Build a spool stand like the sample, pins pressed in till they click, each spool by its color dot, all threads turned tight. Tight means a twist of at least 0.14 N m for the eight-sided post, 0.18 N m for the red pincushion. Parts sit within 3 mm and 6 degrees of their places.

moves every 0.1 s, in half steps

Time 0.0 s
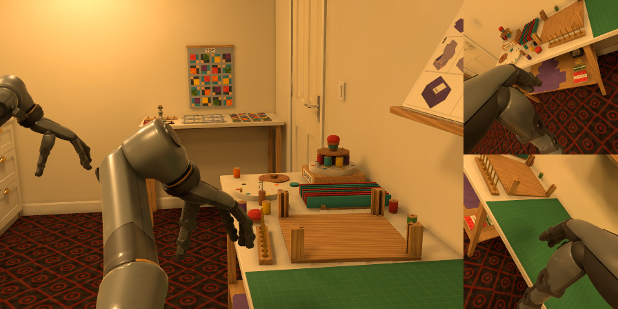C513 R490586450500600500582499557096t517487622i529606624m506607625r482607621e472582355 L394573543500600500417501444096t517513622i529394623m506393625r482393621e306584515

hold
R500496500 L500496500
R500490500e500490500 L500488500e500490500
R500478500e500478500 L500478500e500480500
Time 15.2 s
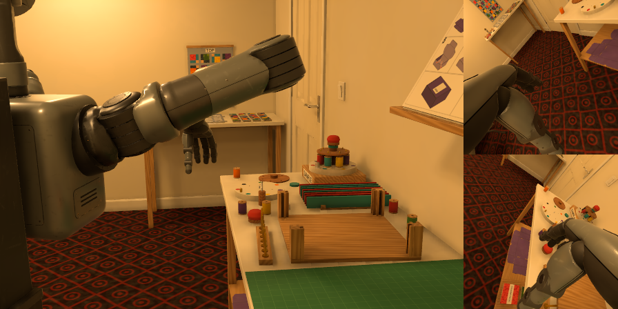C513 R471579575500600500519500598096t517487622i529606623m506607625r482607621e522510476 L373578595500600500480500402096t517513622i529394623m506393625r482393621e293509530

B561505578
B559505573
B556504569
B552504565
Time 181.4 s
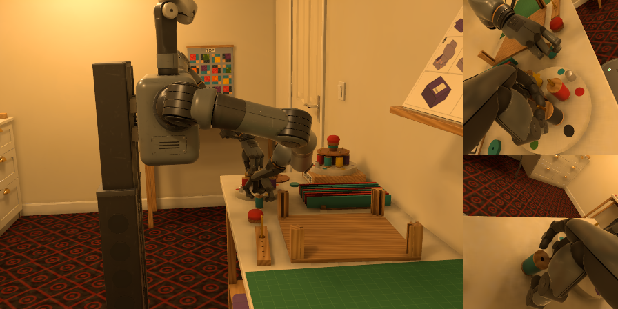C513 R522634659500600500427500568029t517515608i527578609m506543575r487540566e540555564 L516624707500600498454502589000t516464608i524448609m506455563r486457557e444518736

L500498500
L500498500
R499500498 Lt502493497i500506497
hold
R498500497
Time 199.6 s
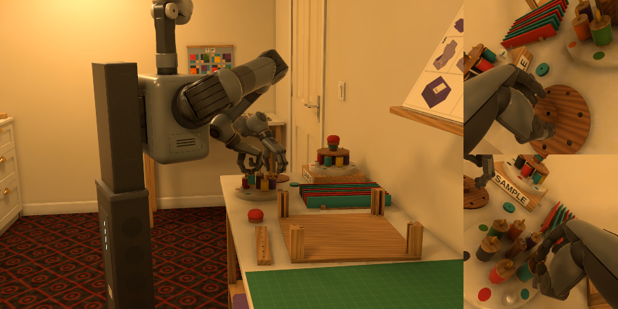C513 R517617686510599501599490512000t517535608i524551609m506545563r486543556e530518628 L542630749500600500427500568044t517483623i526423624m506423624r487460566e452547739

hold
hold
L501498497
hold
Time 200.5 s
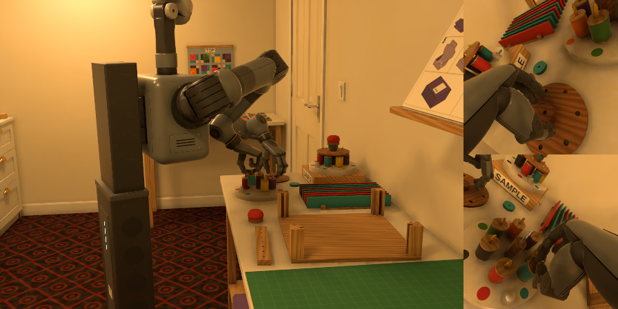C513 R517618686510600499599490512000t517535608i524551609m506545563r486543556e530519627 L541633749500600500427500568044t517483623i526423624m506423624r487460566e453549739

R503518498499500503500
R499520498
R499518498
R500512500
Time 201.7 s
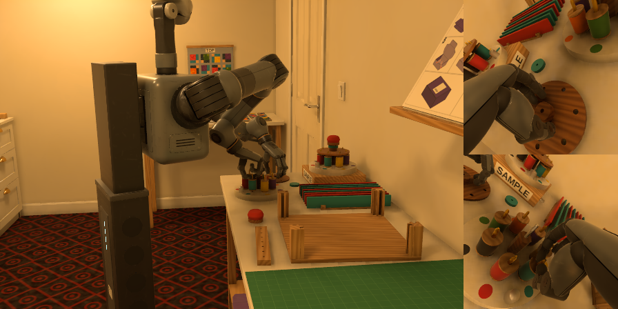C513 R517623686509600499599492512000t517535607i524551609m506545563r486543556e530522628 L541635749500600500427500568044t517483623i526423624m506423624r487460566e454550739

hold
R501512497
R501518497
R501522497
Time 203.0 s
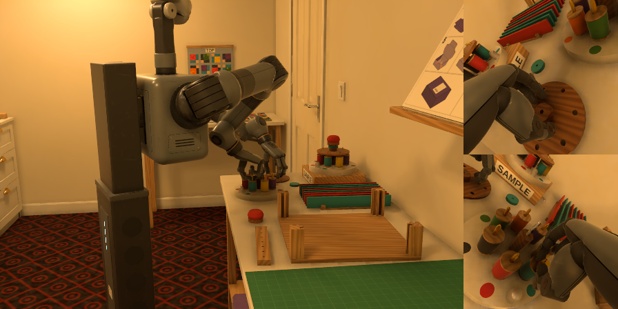C513 R517625685508600500599492512000t517534605i524551608m506545563r486543556e530523628 L541634748501600500427500568044t517483623i526423624m506423624r487460566e454550739

R504530500
R504522500
R502512499
R502502499
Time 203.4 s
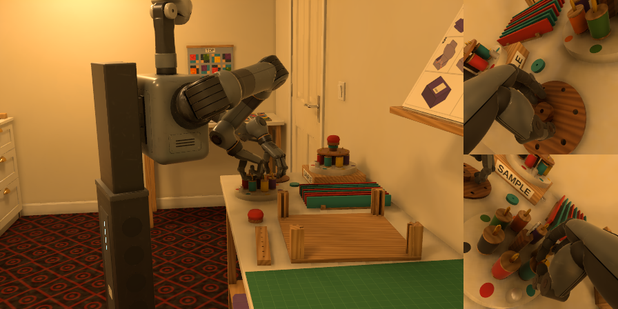C513 R517624685508600500599492512000t517534606i524551608m506545563r486543556e530523628 L541635749500600500427500568044t517483623i526423624m506423624r487460566e454550739

R500496500
R500496500
R500496500t501507498
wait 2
R500500500500498500500t501505497i500496497
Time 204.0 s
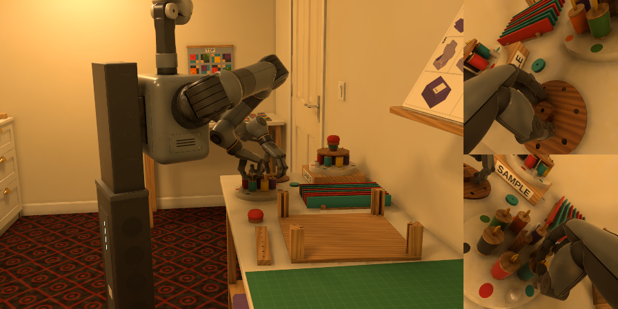C513 R517624685508600499599492512000t517535608i524551609m506545563r486543556e530522628 L542635749500600500427500568044t517483623i526423624m506423624r487460566e453550739

Rt501502499i500498499
R502498499t500499500i500501500
R502490499t500498500i500501500
R502466499t500498500i500502500
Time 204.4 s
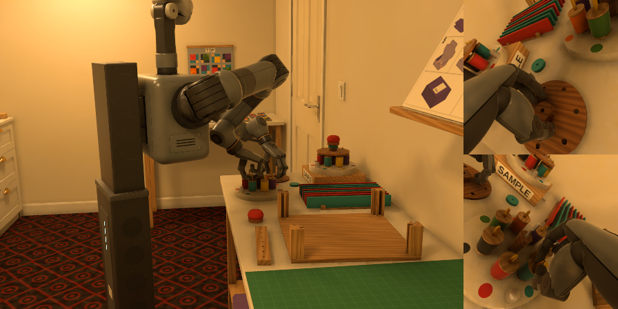C513 R518623685508600499599492513000t516533608i524552609m506545563r486543556e530522628 L542635749500600500427500568044t517483623i526423624m506423624r487460566e454550739

R506438494t500498500i500503500
R522412478t501495500i501507500m500500502r500499502
R537402465t501497500i501508500m500499505r500499505
R540418461500502500500t501500500m500500506r500499505
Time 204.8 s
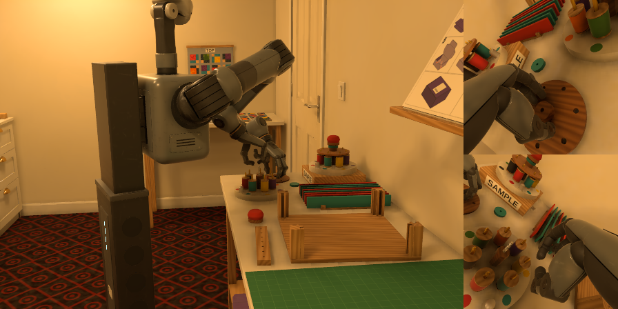C513 R521609683509600499599492513005t517530608i525557609m506545564r487542557e535509619 L541635749500600500427500568044t517483623i526423624m506423624r487460566e454550739

R532442468t500502500m500500506r500499505
R518472483t500502500m500500506r500499505
R507492496m500499505r500499505
hold
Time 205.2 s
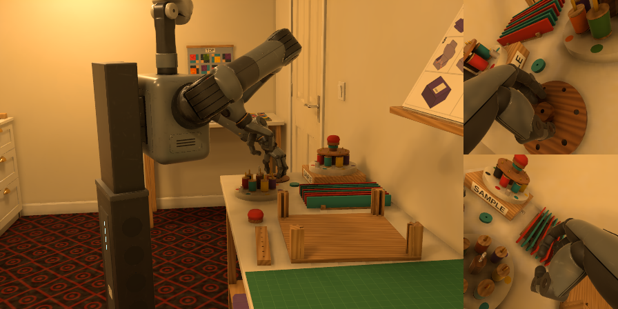C513 R526598677508600499599492512005t517531608i525561609m506544573r487541565e538503612 L542635749500600500427500568044t517483623i526423624m506423624r487460566e454550739

hold
Rm500500501 Lt500497500i500502500m500502500
Lt500492500i499508500m500508500
Lt500488500i499511500m500511500
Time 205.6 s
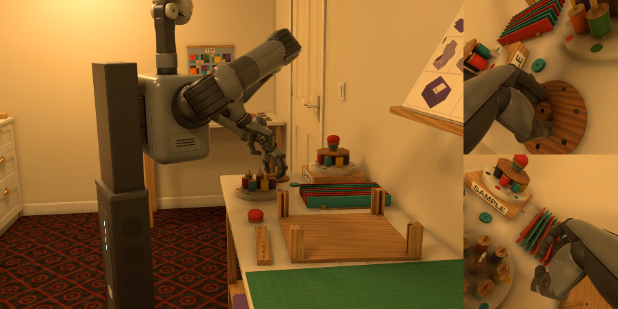C513 R527598677509600499599492512005t517531608i525561609m506544575r487541566e538504612 L542635749500600500427500568038t517480623i526426624m506426624r487460566e454550739

Lt500489500i499511500m500511500
Lt500496500i500501500m500504500
Lt501491497i500504498m500503498r500500499
Lt502478493i499509497m500508496r500500497
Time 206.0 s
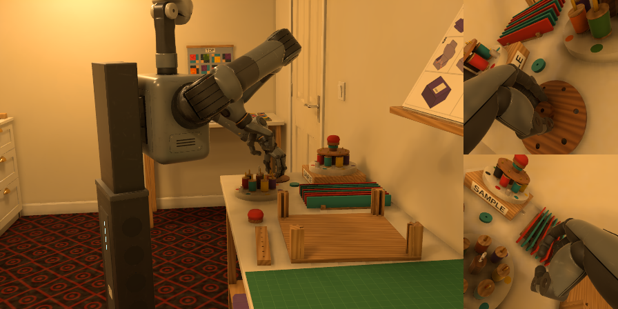C513 R526598677509600499599492512005t517531608i525561609m506544575r487541566e538504612 L542635749500600500427500568026t517475624i525432625m506432625r487460566e453550739

Lt503471489i499514495m500513494
R502498496 L500494500i499514496r500500497
R520494479 L500470500t503471489i499517495m500515494r500500497
R544490456 L500442496r500500497
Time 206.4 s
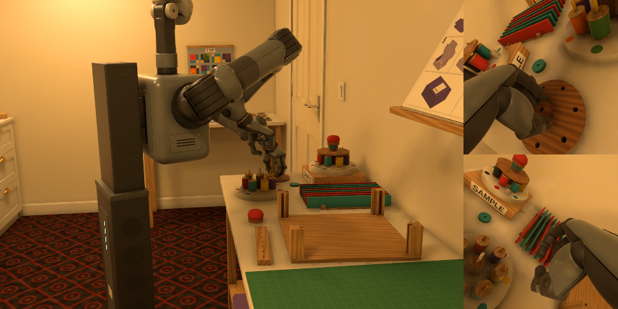C513 R528598676509600499599492512005t517531608i525561609m506544575r487541566e539503610 L541632749500600500427500568023t517472623i525432624m506433624r487460562e453549739

R568484433501500502500 L493416472500502500500r500500497
R584480417 L483402447501506502500
R590478409500500504500 L473414421501510502500r500499497
R589476407 L465434400498512501500
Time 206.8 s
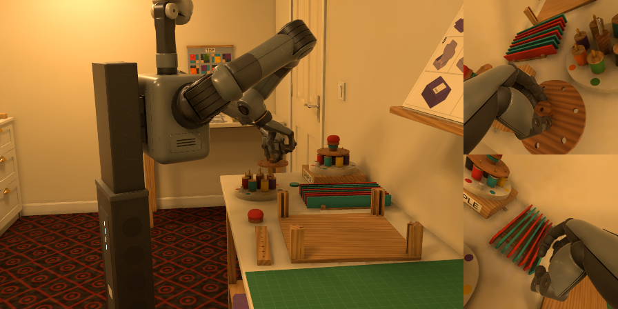C513 R545594660507600500599493512005t517531608i525561609m506544575r487541566e546498589 L538614739500600501429499571023t516472623i525433624m506433624r487459559e444536741

R590478411499500503500 L460448391498512501500
R589478414499500503500 L460450391498512501500t504471489r500499499
R591478413 L460450391498512501500
R590478411499500503500e479504383 L463452392498512501500e474464494
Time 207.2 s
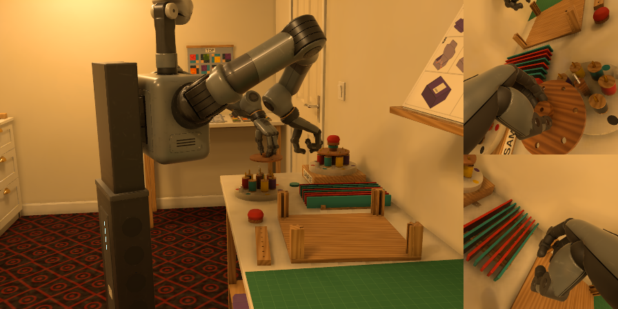C513 R564589641505600500599495513005t517531608i525561609m506544575r487541566e547497561 L530603716500600501436499577023t516472623i525433624m506433624r487458557e435527741

R590478411e472508391 L462466395498512501500
R591478410501502502500e469516398 L467486406498512501500
R591478410501502502500 L478516441
R590478411499500503500 L491536477
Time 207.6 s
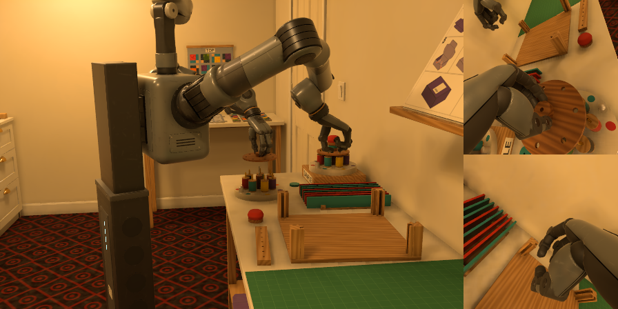C513 R584584622503600500599497512005t517531608i525561609m506544575r487541566e540501539 L524600697500600501442499581023t516472623i525433624m506433624r487458557e433524741

R589480414499500503500 L498530497
R586480418499500503500 L501510502500500500500
R571484431
R549488449
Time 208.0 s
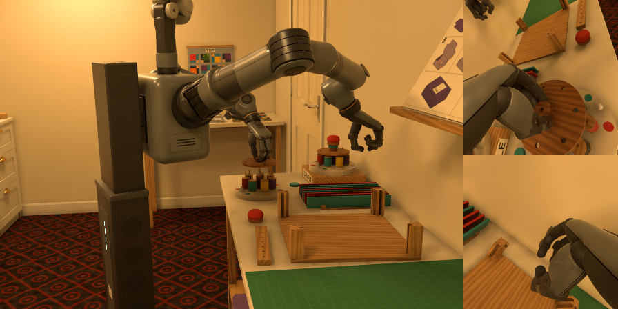C513 R602580605500600500599500512005t517531608i525561609m506544575r487541566e534506527 L524604697500600501442499581023t516472623i525433624m506433624r487458557e434525741

R526492473500500500500
hold
hold
Lt505471489r500499499
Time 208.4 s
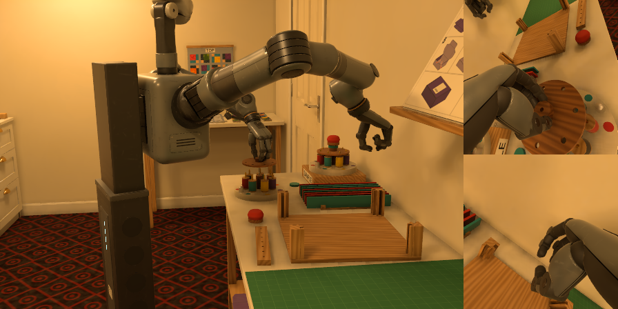C513 R605579602500600500599500512005t517531608i525561609m506544575r487541566e534507526 L524604697500600501442499581023t516472623i525433624m506433624r487458557e434525741

hold
L500502500498502501500
L499506503498504501500
R500500500 L499512505498504501500
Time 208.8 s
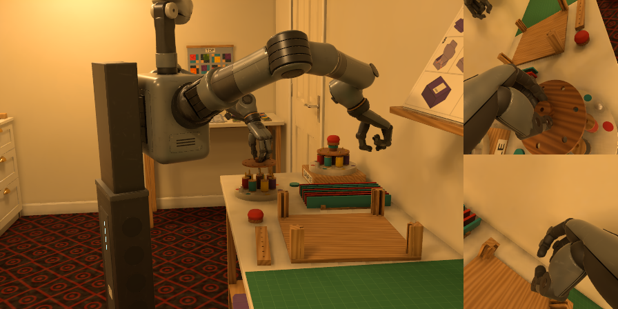C513 R605579602500600500599500512005t517531608i525561609m506544575r487541566e534507526 L524605697499600500443500582023t517472623i525432624m506433624r486457556e435526741

L498516504498502501500
L498520501
L500522500
L500514500
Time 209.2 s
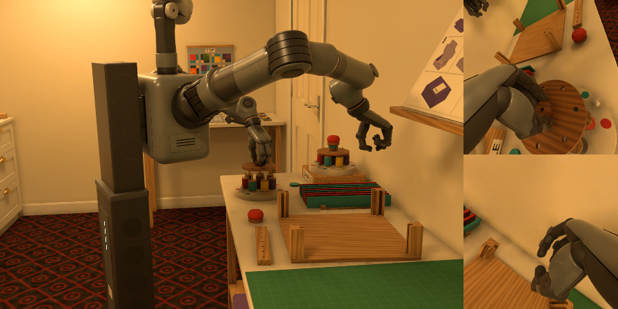C513 R605579602500600500599500512005t517531608i525561609m506544575r487541566e534507526 L523609698499600499444500583023t517472623i525432624m506433624r486457556e436527741

hold
hold
L500500500500502500500
L500500500500504500500
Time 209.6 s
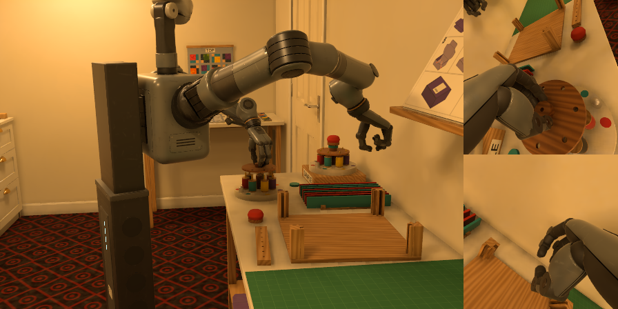C513 R605579602500600500599500512005t517531608i525561609m506544575r487541566e534507526 L523610698499600499444500583023t517472623i525432624m506433624r486457556e436528741

L503504501500504500500
L503510501500504500500
L500518500
L497524499
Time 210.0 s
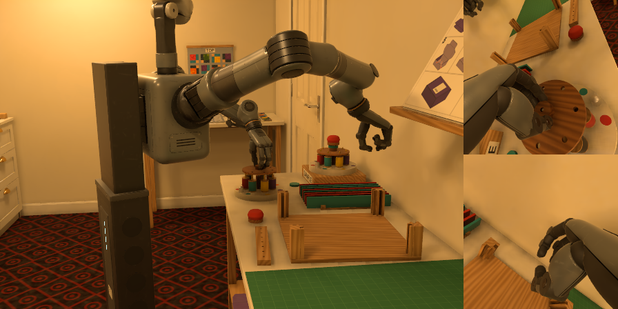C513 R605579602500600500599500512005t517531608i525561609m506544575r487541566e534507526 L524612698499600499446500584023t517472623i525432624m506433624r486457556e438529741

L499526498
L500524500
L500516500
hold
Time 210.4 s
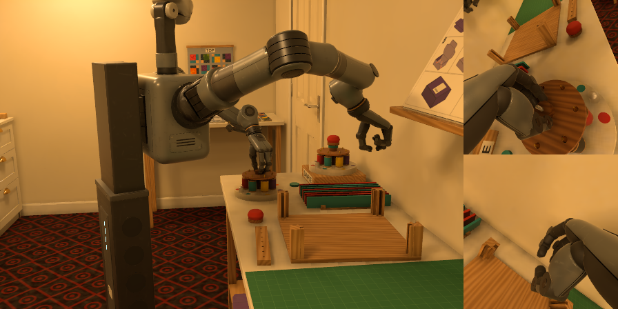C513 R605579602500600500599500512005t517531608i525561609m506544575r487541566e534507526 L524616698499600499446500584023t517472623i525433624m506434624r486457556e439531742

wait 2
Lt502478493i499512497m500510497
L500500500500498500500t501492498i500504499m500504499
Lt500501500i500499500m500499500
L500498500t500501500i500499500
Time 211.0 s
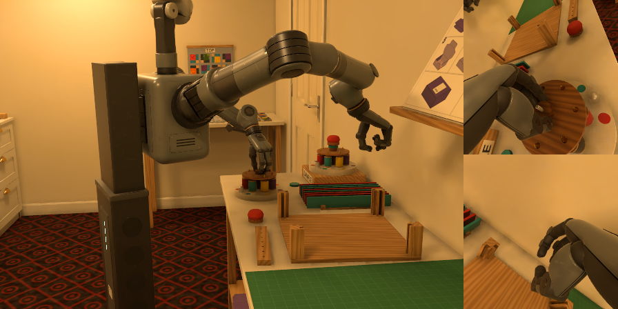C513 R605579602500600500599500512005t517531608i525561609m506544575r487541566e534507526 L524616698499600499445500584027t517475623i526431624m506432624r486457556e439531742

L501480502t500501500i500498500m500498500
L506460503t500501500i500498500m500498500
L526442513500496500500t500506500i500495500m500495500r500501502
L548440523500490500500r500502505
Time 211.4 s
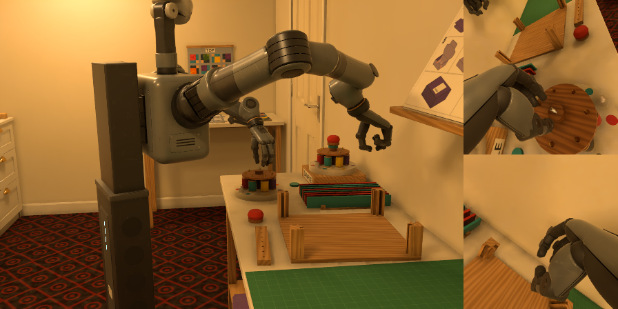C513 R605579602500600500599500512005t517531608i525561609m506544575r487541566e534507526 L527607700499600499444500583034t517478623i526427624m506428624r486457557e438529741

L568456534502486499500t500504500i500498500r500503506
L577478537502486499500r500502507
L558504529502490499500r500501505
L532520516502494499500r500500504
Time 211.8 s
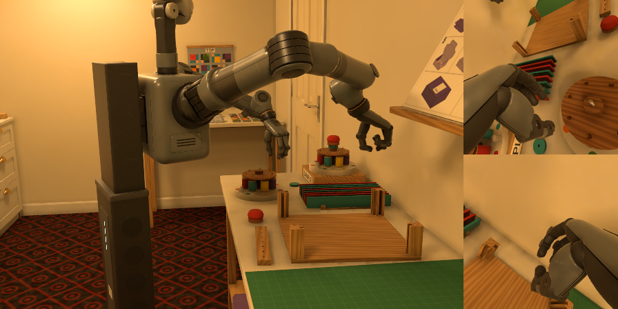C513 R605580602500600500599500512005t517531608i525561609m506544575r487541566e534507526 L541604706499600500437500578038t517480623i526426624m506426624r487460565e446529741

L510518506
L501506502
hold
hold
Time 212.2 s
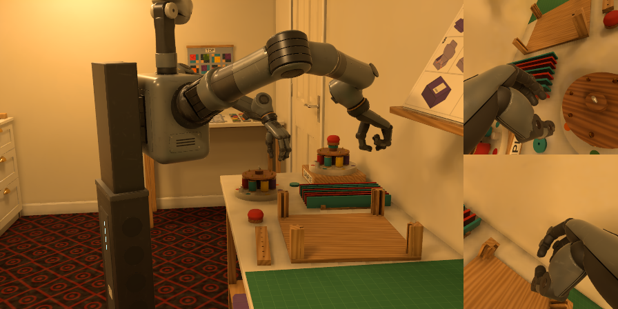C513 R605579602500600500599500512005t517531608i525561609m506544575r487541566e534507526 L541606707500600500436500577038t517480623i526426624m506426624r487460566e448530741

hold
Lt499503501i500495501m500504498
Lt499513502i501485502m500516488
Lt500524501i503475501m500528469
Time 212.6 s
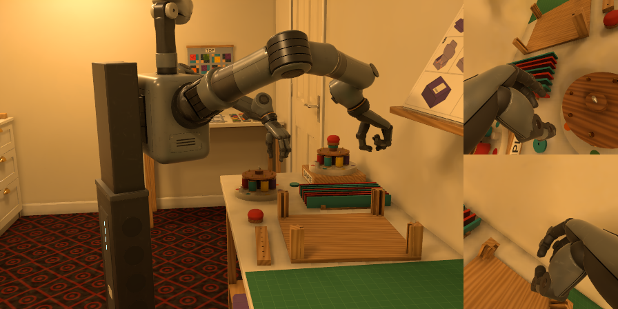C513 R605579602500600500599500512005t517531608i525561609m506544575r487541566e534507526 L541606707500600500436500577042t516485624i527420626m506433620r487460566e448530741

Lt500527498i502475498m500523460
Lt501519497m500512467
Lm500502486
Lm500501494
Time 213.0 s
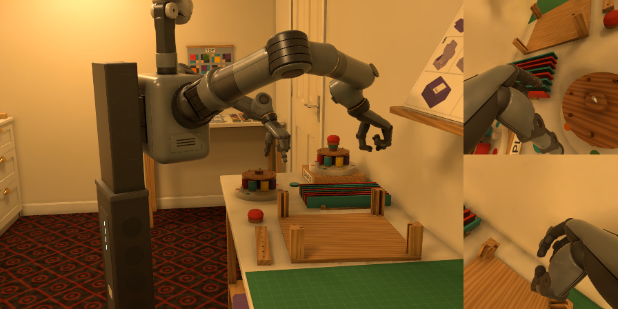C513 R605579602500600500599500512005t517531608i525561609m506544575r487541566e534507526 L541606707500600500436500577070t517512622i529395624m506456579r487460566e448530741

Lm500500496
L503502501t500498501i500503501
L516520512500496500500t500493501i499508501
L530544524500494500500t500489501i499511501
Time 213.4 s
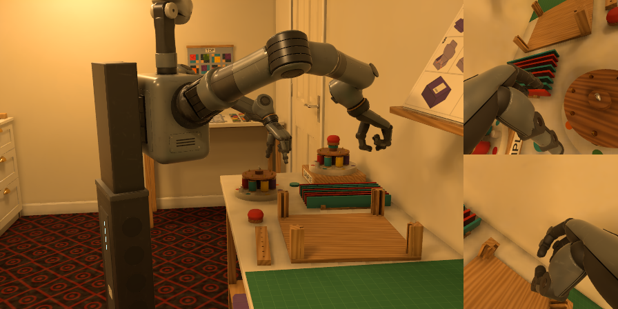C513 R605579602500600500599500512005t517531608i525561609m506544575r487541566e534507526 L544609708500600500435500576064t517509623i528402625m506456575r487460566e449531740

L545568539500492500500t500487501i499512499
L557584546500490500500i499511494
L562590547500488500500i499512488
L561586546501490497500i500510486
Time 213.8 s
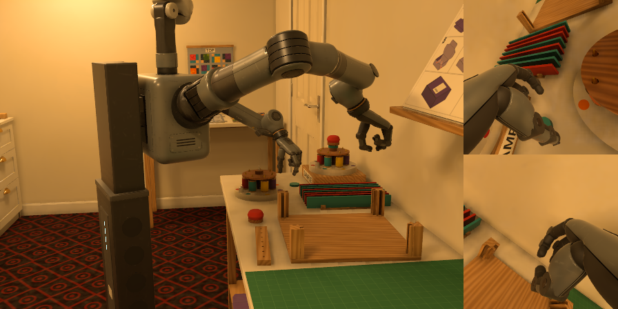C513 R605579602500600500599500512005t517531608i525561609m506544575r487541566e534507526 L556626718499600499430500571043t517496625i527419616m506456575r487460566e460543738

L550570538501492497500t500499495i500503493
L535550528502494499500t500494491i500502495
L518524515502496499500t500489485i500500499
Lt500488496i500506498m500500499r500500499
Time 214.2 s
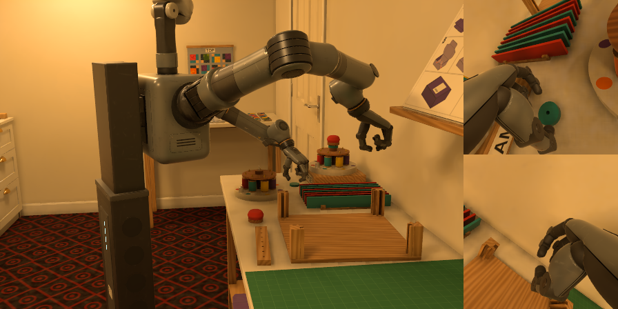C513 R605579602500600500599500512005t517531608i525561609m506544575r487541566e534507526 L562635723499600499427500568032t518487613i527422610m506456575r487460566e468553733

L500500500t499503502i500501499m500501500r500500501
Lt500500496m500500501
L500502500t500497497i500503499m500500499r500500499
L498514501t500501497i500499500m500499500r500500499
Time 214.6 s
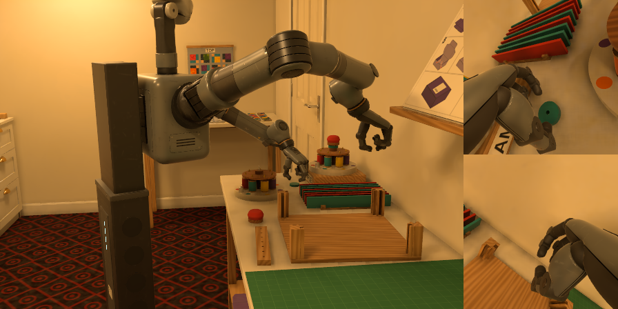C513 R605579602500600500599500512005t517531608i525561609m506544575r487541566e534507526 L562636723500600500427500568028t517485612i527425608m506456574r487460566e468553733

L498526504t500500498i500499500
L499530503t500500496m500500501r500500501
L501526502i500499500
L500516500
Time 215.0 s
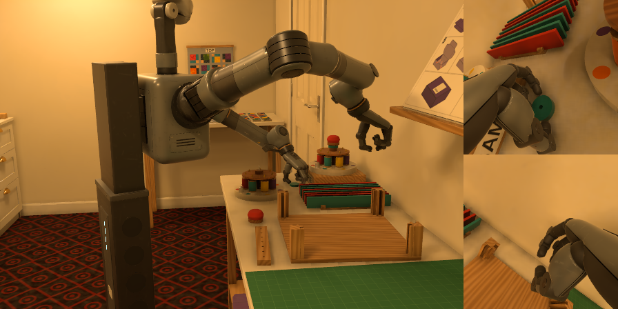C513 R605579602500600500599500512005t517531608i525561609m506544575r487541566e534507526 L562641724500600500427500568029t518485608i527423609m506456575r487460567e469557731

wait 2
L499504498
Li500499501
Lt500497500i500502501
Lt500495500i500505501
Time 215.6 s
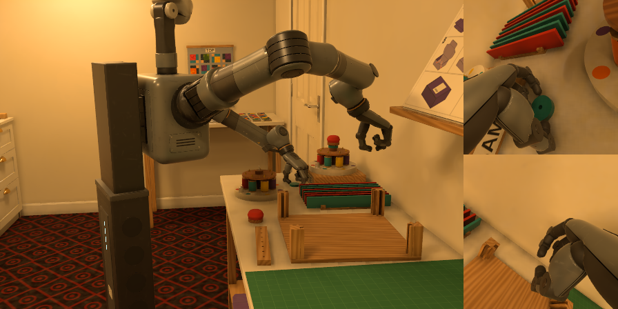C513 R605579602500600500599500512005t517531608i525561609m506544575r487541566e534507526 L562641723500600500427500568027t517484608i527424609m506456575r487460567e469557731

hold
Lt500496500i500505500
Lt500497500i500505500
Lt500501500i500501500
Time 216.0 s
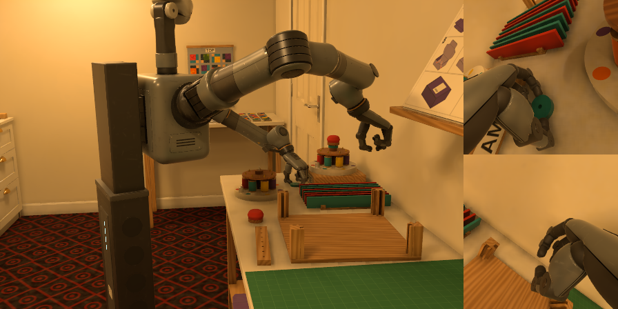C513 R605579601500600500599500512005t517531608i525561609m506544575r487541566e534507526 L562641723500600499427500568022t517480608i526428609m506456575r487460567e469557731

Lt500499499i500502499m500500498r500500499
Lt501496499i500504498m500500497r500500497
L499500503i500505498m500500497
L498474501t501494499i500506499m500500497r500500497
L495442499m500500497r500500497
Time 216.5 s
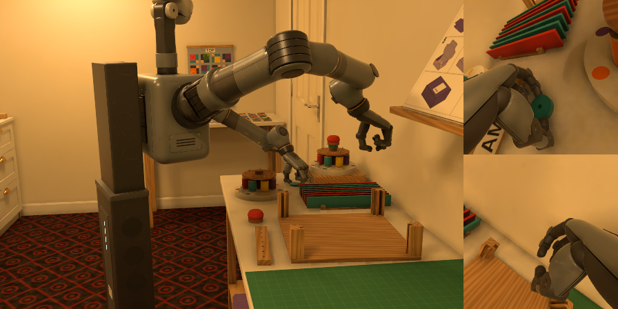C513 R605579602500600500599500512005t517531608i525561609m506544575r487541566e534507526 L562641723500600500427500568021t517480607i526429608m506456572r487460564e468556732

L478414485500502500500m500500497r500500497e464428530
L455402470500504500500i499506498m500500497r500500497
L431414452500508500500
L414432439500512500500m500500497r500499497
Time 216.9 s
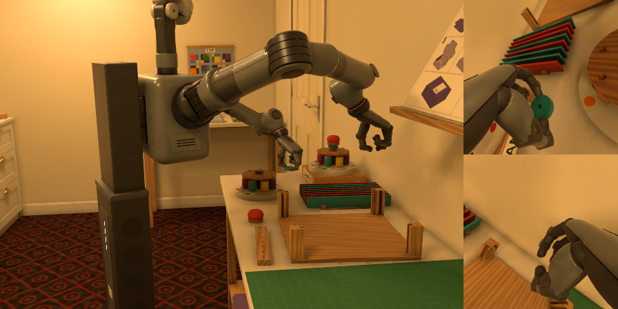C513 R605579602500600500599500512005t517531608i525561609m506544575r487541566e534507526 L553621718501600501429500570020t517479607i526429609m506456568r487460560e458540738

L404444433499514503500
L404448433499514503500m500500497r500499498
L406450434499514503500
L414456439498514501500m500499498r500499499
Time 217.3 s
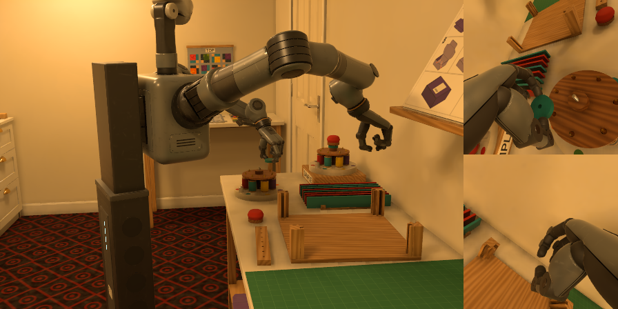C513 R605579602500600500599500512005t517531608i525561609m506544575r487541566e534507526 L533610703500600501436499577020t517479607i526429609m506456565r487459558e442529741

L441490458
L473522481
L492526493499502503500
R503502501
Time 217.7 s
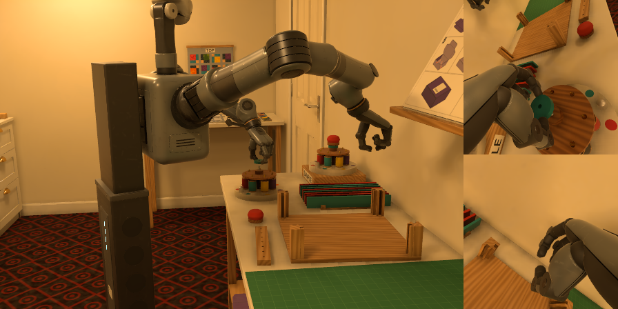C513 R605579602500600500599500512005t517531608i525561609m506544575r487541566e534507526 L525611697500600501439499580021t517479607i526429609m506455564r487458557e437528741

R500500500 L500502500
hold
L498498501
hold
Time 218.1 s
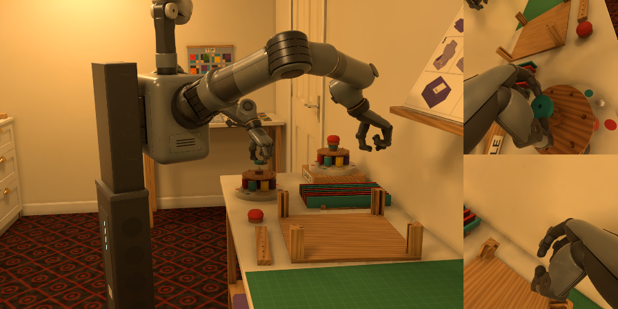C513 R605579602500600500599500512005t517531608i525561609m506544575r487541566e534507526 L525611697500600501440499580021t517479607i526429609m506455564r487458557e437528741

L501502502
L499508503497500499500
L498514504496500498500
L498518504
